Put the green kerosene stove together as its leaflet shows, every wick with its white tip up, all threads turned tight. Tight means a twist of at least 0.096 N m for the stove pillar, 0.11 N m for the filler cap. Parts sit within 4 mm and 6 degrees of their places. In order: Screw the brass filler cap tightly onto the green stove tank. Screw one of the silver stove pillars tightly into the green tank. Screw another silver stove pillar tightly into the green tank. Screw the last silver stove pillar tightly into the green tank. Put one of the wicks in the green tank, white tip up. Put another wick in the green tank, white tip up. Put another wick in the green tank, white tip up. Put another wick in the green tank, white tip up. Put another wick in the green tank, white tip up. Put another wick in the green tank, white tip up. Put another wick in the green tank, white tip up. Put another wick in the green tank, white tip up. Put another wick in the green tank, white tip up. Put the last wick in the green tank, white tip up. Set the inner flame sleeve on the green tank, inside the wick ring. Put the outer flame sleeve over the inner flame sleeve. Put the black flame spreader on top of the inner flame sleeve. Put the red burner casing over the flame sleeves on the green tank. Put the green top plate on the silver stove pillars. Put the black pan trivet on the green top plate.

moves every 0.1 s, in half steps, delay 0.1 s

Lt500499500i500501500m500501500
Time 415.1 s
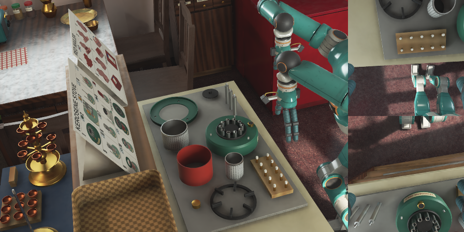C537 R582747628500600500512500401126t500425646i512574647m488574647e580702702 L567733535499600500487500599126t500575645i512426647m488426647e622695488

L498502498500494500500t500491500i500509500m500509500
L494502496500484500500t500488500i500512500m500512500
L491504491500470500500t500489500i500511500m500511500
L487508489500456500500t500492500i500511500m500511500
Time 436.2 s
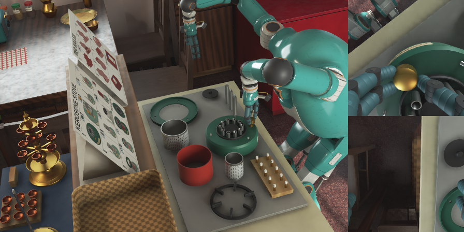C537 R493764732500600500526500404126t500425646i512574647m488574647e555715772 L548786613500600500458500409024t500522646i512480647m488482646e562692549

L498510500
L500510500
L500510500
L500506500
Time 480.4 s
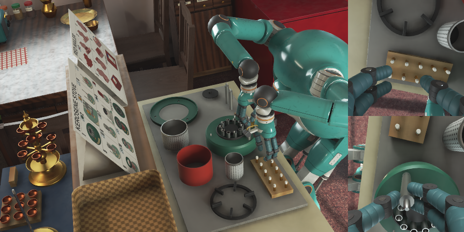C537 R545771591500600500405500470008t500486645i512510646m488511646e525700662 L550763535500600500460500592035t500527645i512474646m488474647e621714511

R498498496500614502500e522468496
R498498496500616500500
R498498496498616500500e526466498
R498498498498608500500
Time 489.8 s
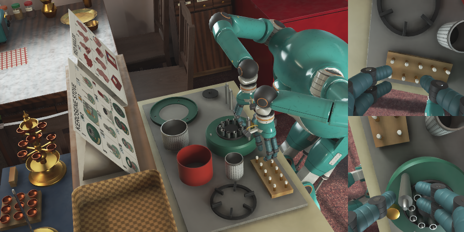C537 R544771590500600500406500466025t500478645i512520647m488521647e524701661 L550763535500600500460500592035t500527645i512474646m488474647e621714511

R498500502500388500500
R498500502500388500500
R500500500502390500500e490524497
R500500500502388500500
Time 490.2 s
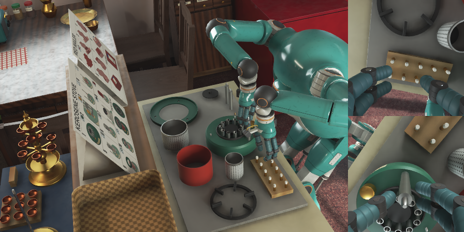C537 R544771591500600500463500407025t500478645i512520647m488521647e522707662 L550763535500600500460500592035t500527645i512474646m488474647e621714511

R500500500500390500500e492520499
R498502500500390500500
R498500500502388500500
R498500498502388500500e494520498
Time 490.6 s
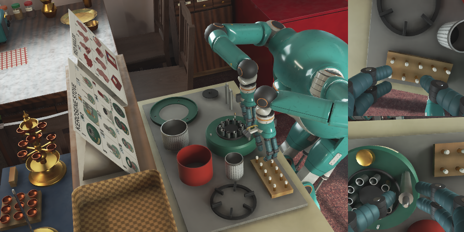C537 R544771591500600500545500411025t500478645i512520647m488521647e520712661 L550763535500600500460500592035t500527645i512474646m488474647e620714511

R500500498500390500500
R500500500500390500500e496514498
R500502500500388500500
R500500498500388500500
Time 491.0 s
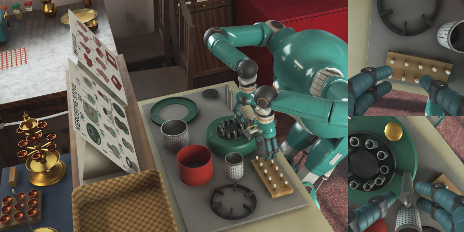C537 R543771590500600500597500474025t500478645i512520647m488521647e518716661 L550763535500600500460500592035t500527645i512474646m488474647e621714511

R500500500502388500500e498514496
R500500500502390500500
R500500498500390500500
R500500498500388500500
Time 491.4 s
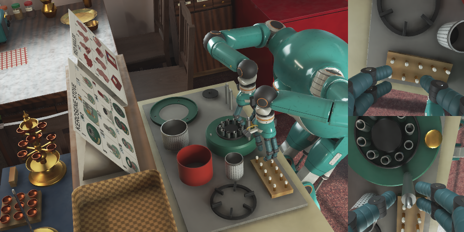C537 R544771590500600500584500555025t500478645i512520647m488521647e518720660 L550763535500600500460500592035t500527645i512474646m488474647e621714511

R500500500500396500500e498510498
R502500500500434500500
R500500500
hold
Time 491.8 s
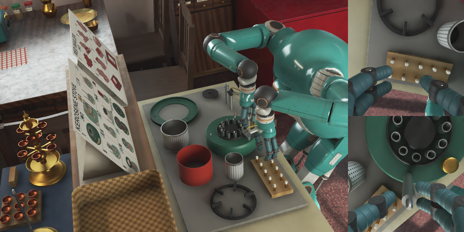C537 R544771590500600500547500588025t500478645i512520647m488521647e518721660 L550763535500600500460500592035t500527645i512474646m488474647e621714511

hold
Rt500505500i500494500m500494500
hold
Rt500505500i500494500m500494500
Rt500505500i500494499m500494499
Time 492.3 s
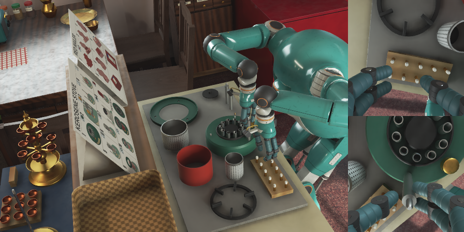C537 R544771590500600500547500588015t500483645i512515647m488516647e518721660 L550763535500600500460500592035t500527645i512474646m488474647e621714511

Rt500505500i500494499m500498499
Rt500505500i500499499
Rt500501500i500499500m500498500
Rt500506497i500494498m500493498
Rt500512495i500488496m500488496
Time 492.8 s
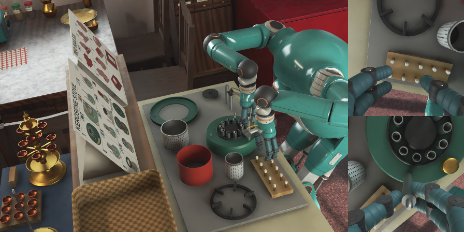C537 R544771590500600500547500588007t500488645i512511647m488514647e518721660 L550763535500600500460500592035t500527645i512474646m488474647e621714511

Rt500513494i500487495m500487495
R500500500500524500500t500510495i500491496m500489496
R500500500500570500500
R500498500500604500500e502486504
R500498500500612500500t500511495i500491496
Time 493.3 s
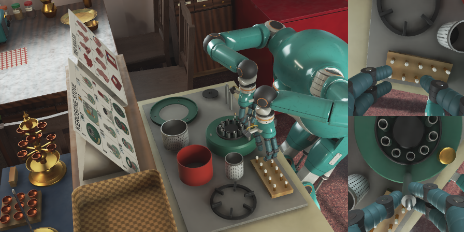C537 R543771591500600500581500558007t500488645i512511646m488514647e518720660 L550763535500600500460500592035t500527645i512474646m488474647e621714511

R500498498498614500500t500513494i500490496m500488495e504480502
R500498498498614500500t500514493i500488495m500486494
R500498498498616500500t500515493
R500498496500614500500e506476502
